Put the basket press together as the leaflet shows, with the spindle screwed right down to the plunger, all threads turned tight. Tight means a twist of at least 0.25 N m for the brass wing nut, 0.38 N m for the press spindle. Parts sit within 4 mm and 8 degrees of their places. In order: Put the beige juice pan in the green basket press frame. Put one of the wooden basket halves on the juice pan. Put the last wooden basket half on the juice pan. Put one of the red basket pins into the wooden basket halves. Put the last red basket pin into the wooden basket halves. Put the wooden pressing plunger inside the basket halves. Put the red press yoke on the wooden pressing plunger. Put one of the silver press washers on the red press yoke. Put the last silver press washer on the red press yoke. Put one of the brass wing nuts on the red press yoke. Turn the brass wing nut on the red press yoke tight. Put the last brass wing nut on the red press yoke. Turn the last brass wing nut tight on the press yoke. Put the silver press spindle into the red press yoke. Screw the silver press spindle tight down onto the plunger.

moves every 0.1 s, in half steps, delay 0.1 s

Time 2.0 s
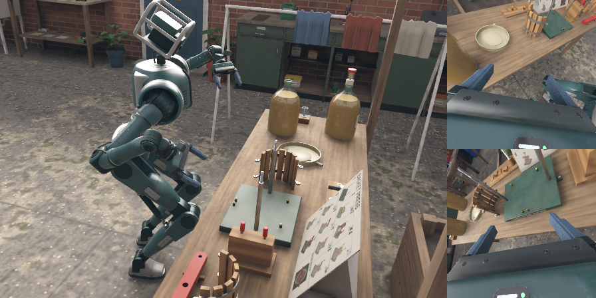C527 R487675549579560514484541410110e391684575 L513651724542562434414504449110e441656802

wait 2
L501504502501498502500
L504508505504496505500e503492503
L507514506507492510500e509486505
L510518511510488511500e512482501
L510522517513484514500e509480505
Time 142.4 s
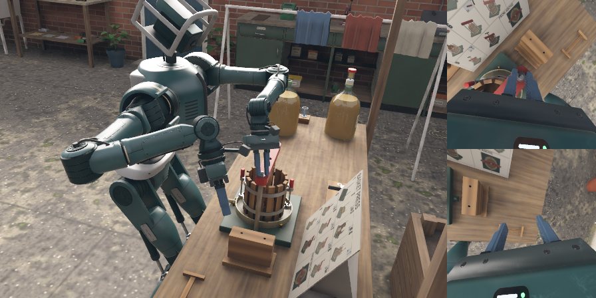C527 R508645453529592472509468406060e422612448 L539658521510590457403500476018e555605616

hold
hold
L500500500500500500512
hold
hold
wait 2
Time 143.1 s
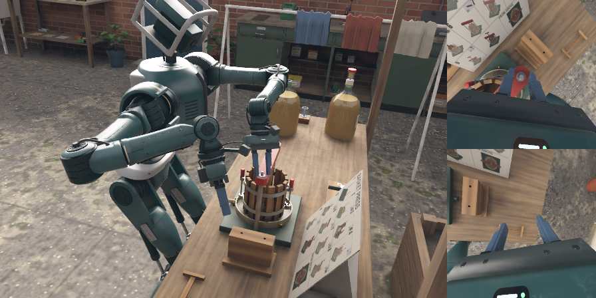C527 R508645453529591472509468406060e422612448 L539658521510590457403500476030e555605616

hold
L500466500
L500436500
L501440502
L500464500
L502482499
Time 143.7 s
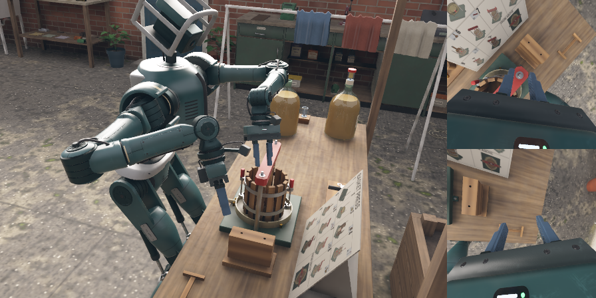C527 R508645453529591472509468406060e422612448 L539648521510590457403500476030e554601616

hold
L500500500
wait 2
B498502497
B495505491
B492508483
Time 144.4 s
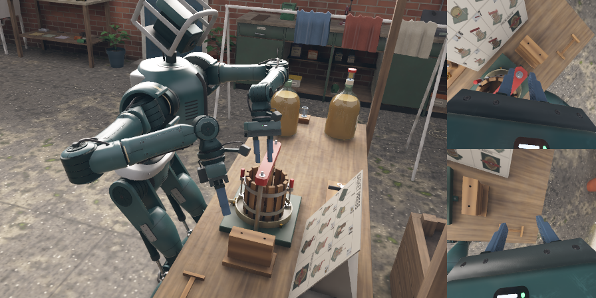C527 R508645453529592472509468406060e422612448 L539646521510590457403499476030e554600616

B488512476
B485516470
B482519464
B479522458
B476525452
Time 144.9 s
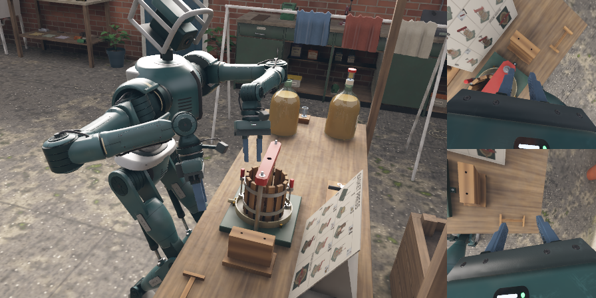C527 R491645457526591469500468405060e405612460 L528646522506590456401499486030e553600615

B474528448
B472531442
B471533438
B468535434
B467536432
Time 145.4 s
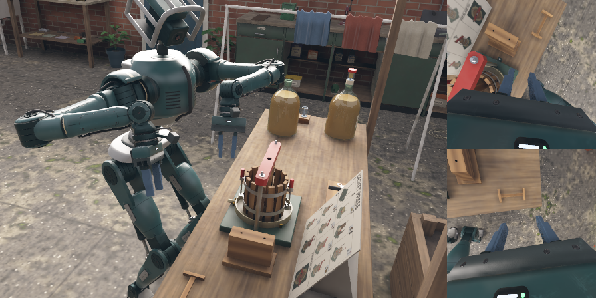C527 R456645471519592464480468407060e372612492 L506646526497590456400500506030e549600613

B466538428
B465540426
B463542424
B463542423
B464541424
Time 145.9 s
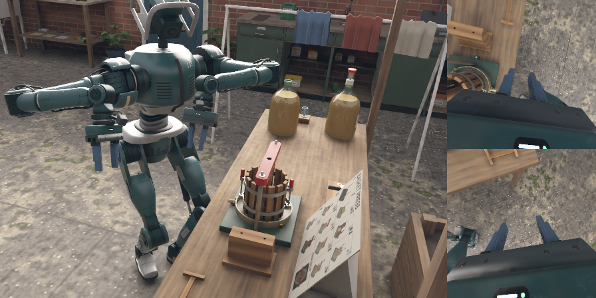C527 R416645500508591461455468416060e341612544 L479646540485590459406500533030e544600611

B464541423
B464540425
B465540426
B465539427
B467537430
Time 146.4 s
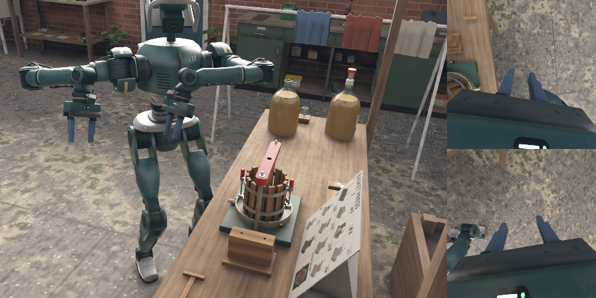C527 R384645542497591460433468433060e325612605 L456646561474590465419500559030e539600611

B468535433
B470533439
B472531443
B474528447
B476525451
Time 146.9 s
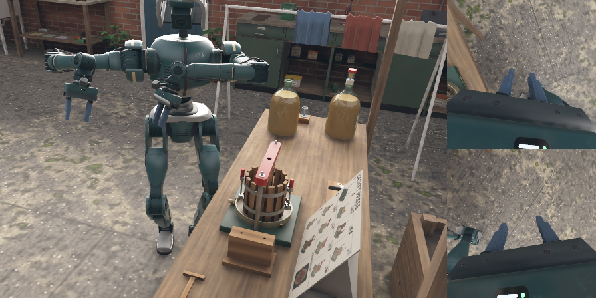C527 R367645583487591462419468451060e325612658 L442646584466590472436500577030e534600612

B479522457
B482519463
B485516470
B488512477
B491509483
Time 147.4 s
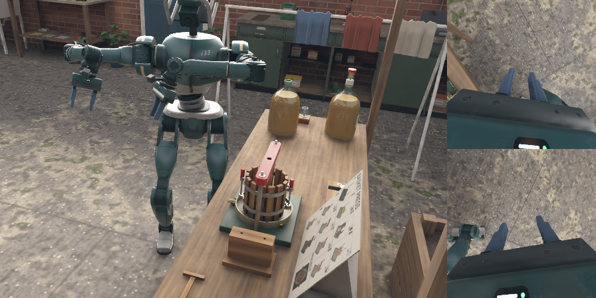C527 R362644610481591464412468464060e332612691 L436646600462590478449500586030e532600613

B495505490
hold
hold
hold
hold
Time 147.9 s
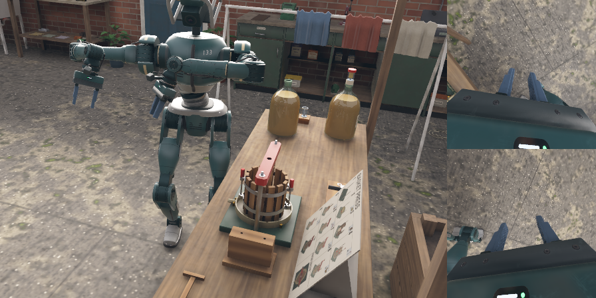C527 R361645616480591465411468467060e335612698 L435646603461590479452500588030e531600613

L504500500
L530506499500494500500
L560514501500488500500
L587520502500484500500
L599522500500482500500
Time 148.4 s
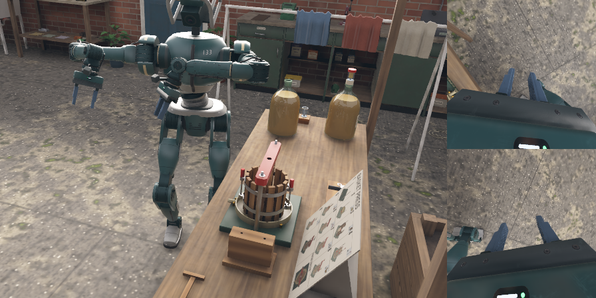C527 R361645616480592465411468467060e335612698 L442647603462590477448500585030e537600614

L604524500500482500500
L602524501500482500500
L602524501502482499500
L604524500502482499500e591510548
L605524502500480500500e590510557
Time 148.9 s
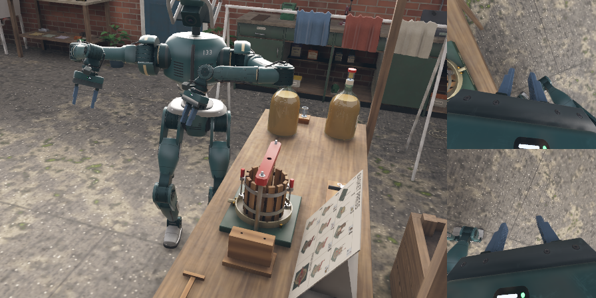C527 R361645616480592465411468467060e335612698 L470654604466590471434499575030e563604622

L605522502499480498500e587512563
L602522501501482497500e578512569
L604524500502482499500e574514578
L602524501500482500500e571516586
L602522501500482500500
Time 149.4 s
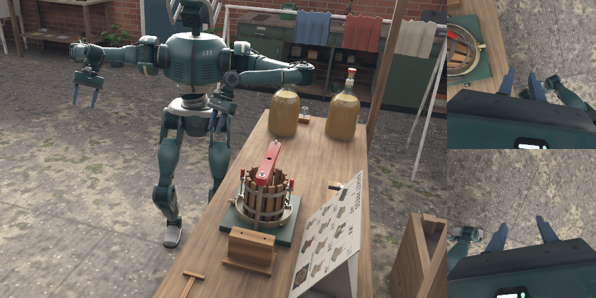C527 R361645616480592465411468467060e335612698 L498660604472590466422499562030e586608641

L602524501502480499500
L605524502502480499500
L605524502500482500500
L602524501499482498500
L604524500499480498500
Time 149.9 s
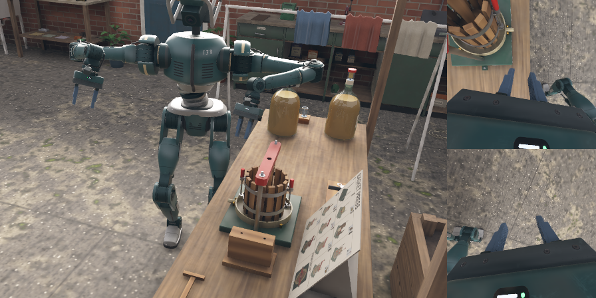C527 R361645616480591465411468467060e335611698 L527667605478590462412499547030e601611668

L604524500500480500500
L604524500502482499500
L602522501502482499500
L603524503500480500500e500502562
Re499506498 L605524502500480500500e499506555
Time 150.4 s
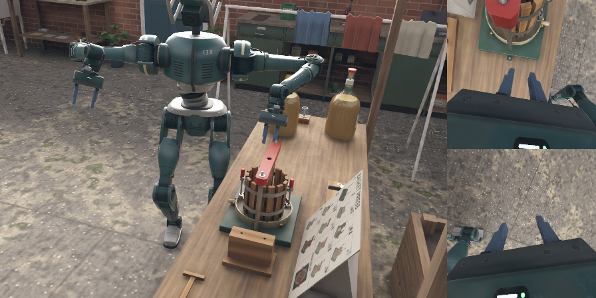C527 R361645616480591465411468467060e335611698 L553673606485590459406500533030e604610689

L606524501500482500500
L604522500499482498500
L605526502501480497500
L602524501500480500500
Re500498500 L605524502500482500500e499504512
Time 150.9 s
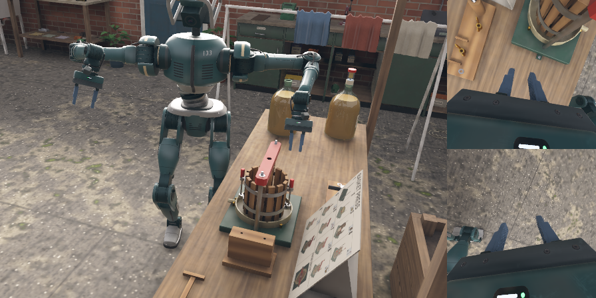C527 R361645616480591465411468467060e335612698 L585680606494590457401500513030e604610700

L605524502499482498500e502504504
L602524501499480498500e502502495
L600528502500480500500e500502487
L603534503500482500500e502504479
L601538504500482500500e502504471
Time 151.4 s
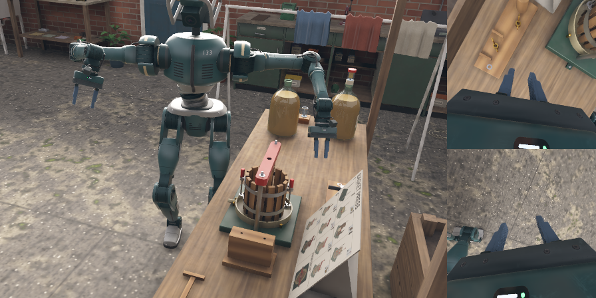C527 R361645616480591465411468467060e335612698 L610686607501590456400500497030e604611701

L591548502501482497500e502504462
L580556502501482497500e502506453
L554552502499486498500e500506458
L527542501500490500500e498504468
L507524501e499502483
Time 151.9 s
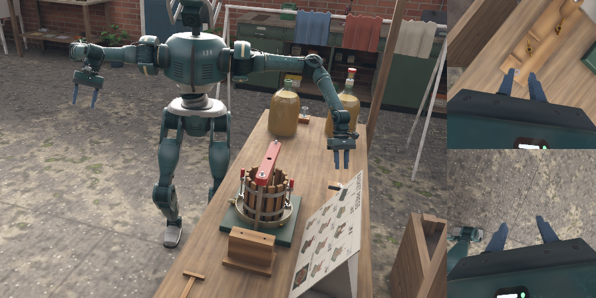C527 R361645616480591465411468467060e335612698 L636700608509590457402500479030e604612690

Le498500496
L500500500499500498500
hold
hold
hold
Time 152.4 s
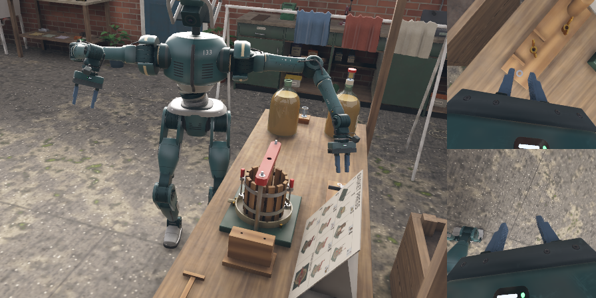C527 R361645616480591465411468467060e335611698 L637703608510590457403500477030e604612688

hold
L500518496
L501540493
L500552491501500502500
L500550496
L500538500
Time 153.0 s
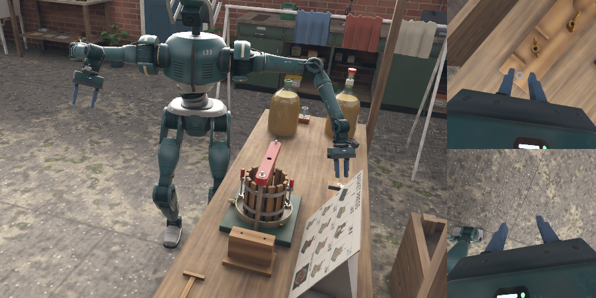C527 R361645616480591465411468467060e335611698 L637710607510590457403500477030e604614682

L501522502
L500508500
hold
hold
hold
hold
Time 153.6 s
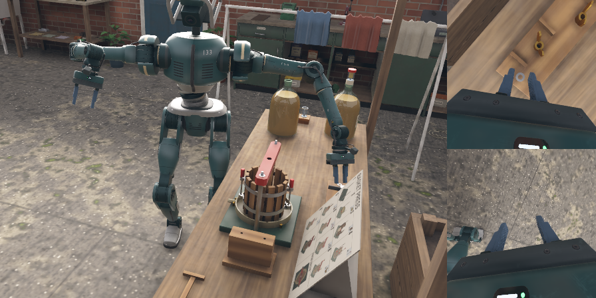C527 R361645616480591465411468467060e335611698 L637715607510590457403500477030e603616678

L502502499
L502506499
L499508498
L499508498
L500508500
L500510500
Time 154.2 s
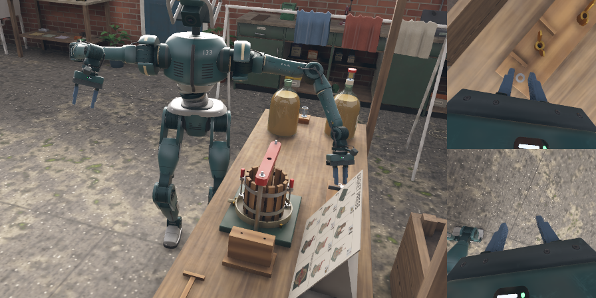C527 R361645616480591465411468467060e335611698 L637717606510590457403500477030e603617676

L500510500
L500500500
hold
hold
hold
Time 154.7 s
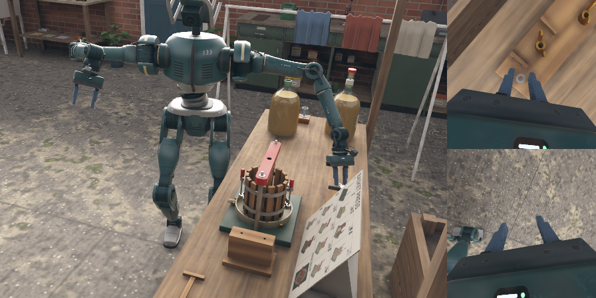C527 R362645616480591465411468467060e335611698 L638717606510590457403500477029e603617676

hold
hold
L498500501500500500470
hold
L500500500
hold
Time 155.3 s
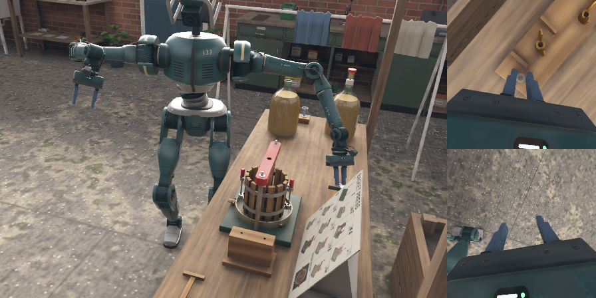C527 R361645616480591465411468467060e335611698 L637717607510590457403500477018e603617676

hold
hold
L500494500
L500476500
L501464502
L502470499
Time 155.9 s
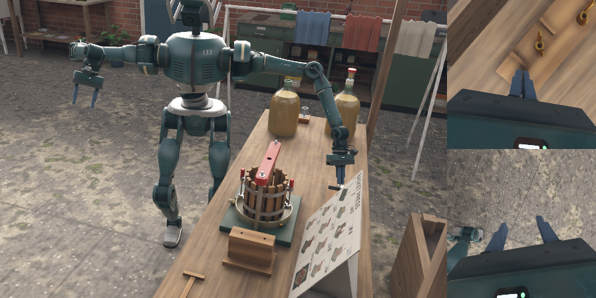C527 R361645616480591465411468467060e335611698 L637715607510590458403500477000e603616678

L500488500
hold
hold
L501508497500500500530
L500516496
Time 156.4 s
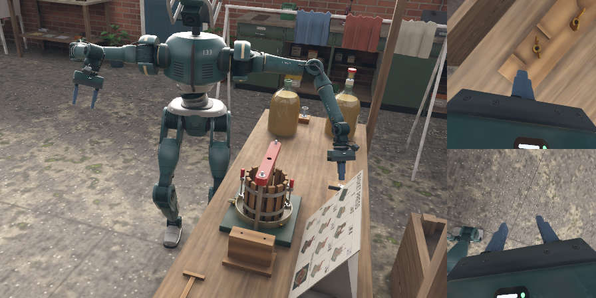C527 R361645616480591465411468467060e335611698 L637711607510590457403500477000e604615680

L499518494
L500516496
L501510497
L501506497
hold
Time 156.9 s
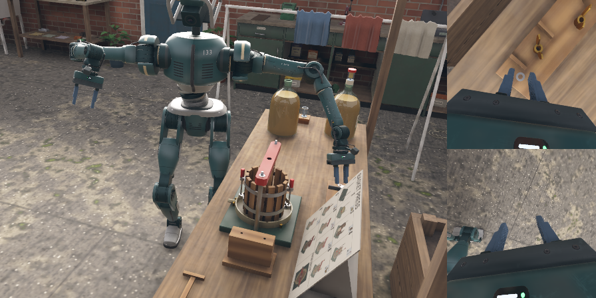C527 R361645616480591465411468467060e335611698 L638715605510590458403500477030e603616677

hold
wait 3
L500502500
L500504500
L500508500
L500508500
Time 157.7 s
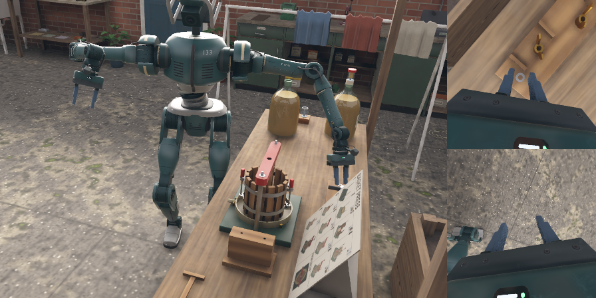C527 R361645616480591465411468467060e335611698 L638716605510590458403500477030e603617676

L500508500
L500508500
L500508500
L500500500
hold
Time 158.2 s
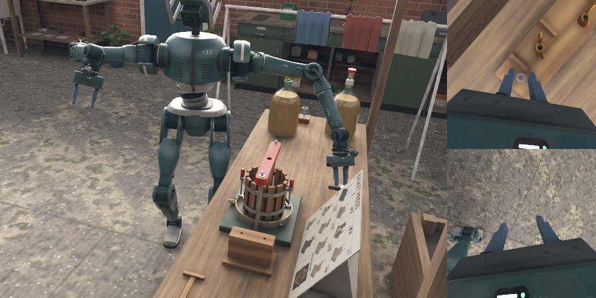C527 R361645616480591465411468467060e335611698 L638717605510590457403500477030e602618675

hold
hold
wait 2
L500500500500500500470
hold
hold
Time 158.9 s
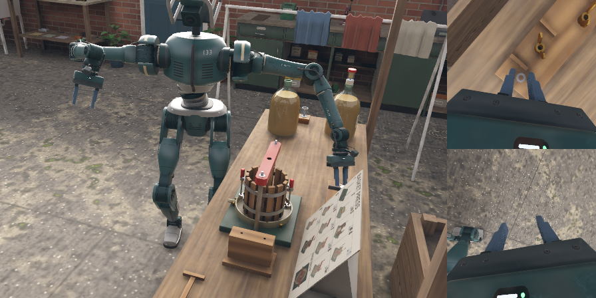C527 R361645616480591465411468467060e335611698 L638717605510590458403500477021e602617675

hold
L500492500
L500474500
L500462500
L500470500
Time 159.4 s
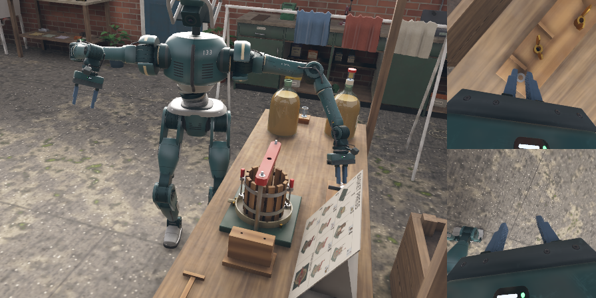C527 R361645616480591465411468467060e335611698 L638714605510590458403500477017e603616677

L500482500
hold
hold
hold
L479480492499506498500
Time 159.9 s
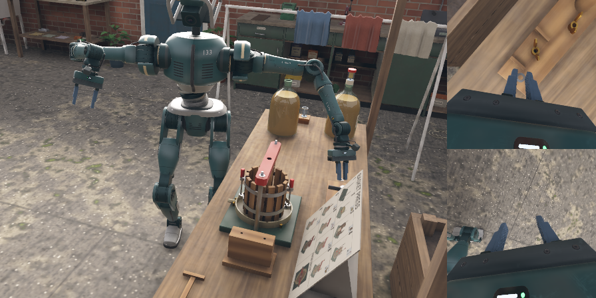C527 R361645616480591465411468467060e335611698 L637710605510590458403500477017e604615680

L454456486499514498500
L435440484500518500500
L425434480501520502500
L421430477501522502500
L421428477500524500500
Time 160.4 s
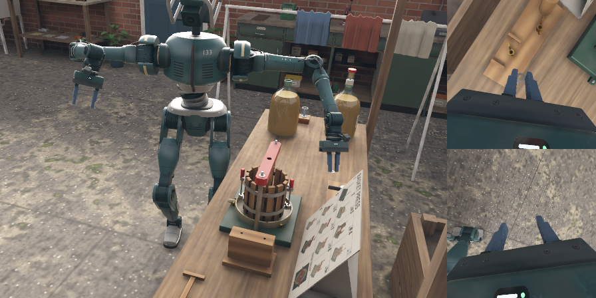C527 R361645616480591465411468467060e335611698 L622697601504590456400500491017e604612688

L420428480500524500500
L420430480500522500500
L422430479501522502500
L421430477501524502500
L419430478500524500500
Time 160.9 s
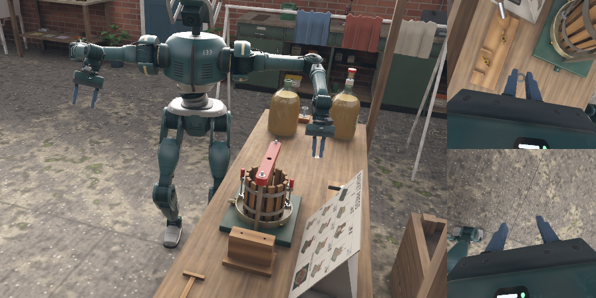C527 R361645616480591465411468467060e335611698 L601677595495590457401500513017e604611692

L419430478500522500500
L422430479501522502500
L422430479501522502500
L420432480500522500500
L417436479500522500500
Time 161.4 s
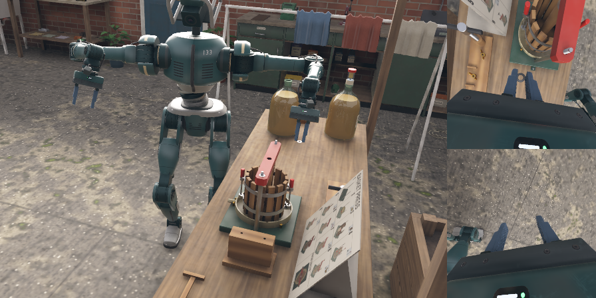C527 R361645616480591465411468467060e335611698 L579658590485590459406500534017e604610686

L414446476500522500500
L417460477500522500500
Re500502500 L438490485500518500500e492490460
L465516492501512502500
L488518497
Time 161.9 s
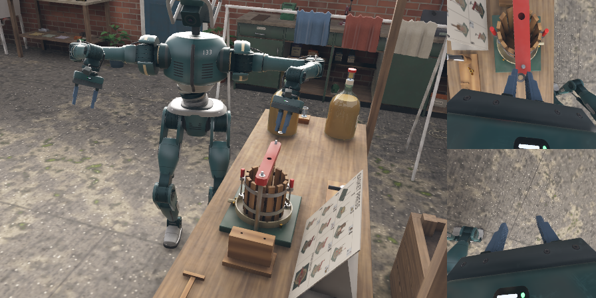C527 R361645616480592465411468467060e335612698 L559648584479590463414501551017e602609672

hold
L500502500
hold
hold
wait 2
L493504485
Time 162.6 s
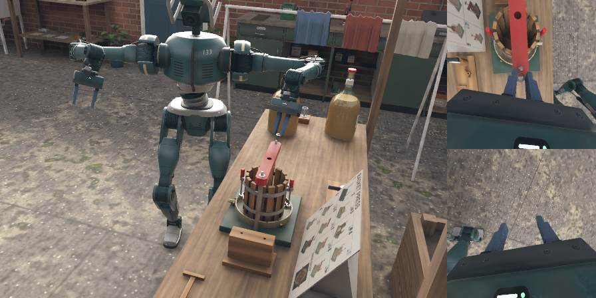C527 R361645616480591465411468467060e335612698 L558650584477590463415500552017e602609671

L487508471
L487510477
L495508489
L499504498497500499500
hold
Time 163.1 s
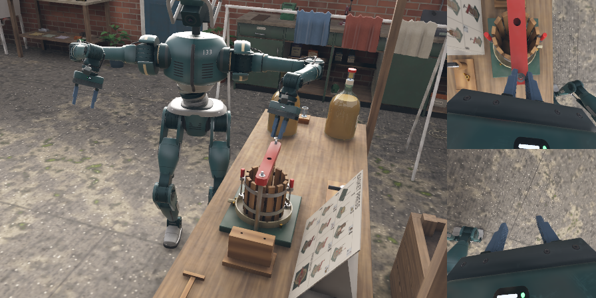C527 R361645616480591465411468467060e335612698 L556652580477590463415500552017e601609667

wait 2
L500502500
L500506500
L500510500
L500512500
L500510500
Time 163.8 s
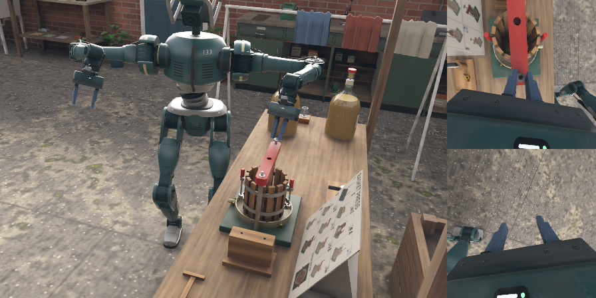C527 R361645616480591465411468467060e335612698 L556653580478590462415501552017e601609667

L500510500
L500510500
L500510500
L500510500
L500510500
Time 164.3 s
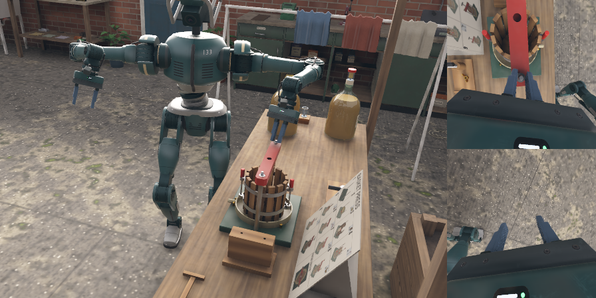C527 R361645616480591465411468467060e335612698 L556656580478590462415500552017e601609667

L500510500
L500510500
L501510502
hold
L500500500
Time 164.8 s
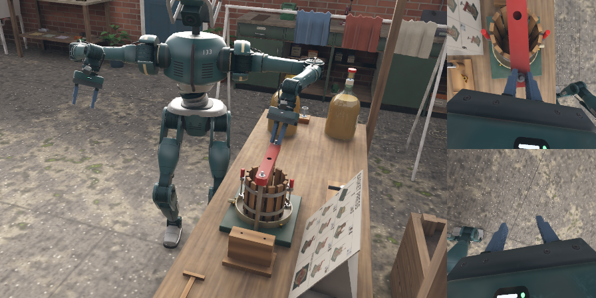C527 R361645616480591465411468467060e335612698 L556658580478590462414501552017e601610667

hold
hold
hold
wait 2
L500500500500500500513
hold
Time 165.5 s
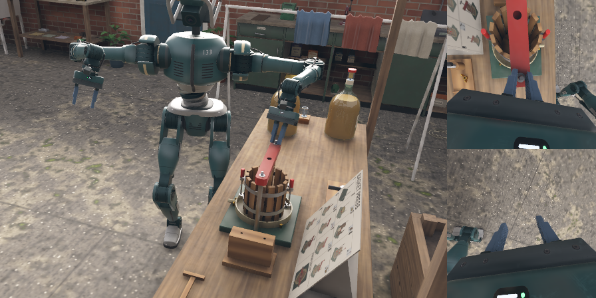C527 R361645616480591465411468467060e335612698 L556658580478590462415501552017e601610667

hold
hold
hold
hold
L502470499500496500500
L509442500500492500504
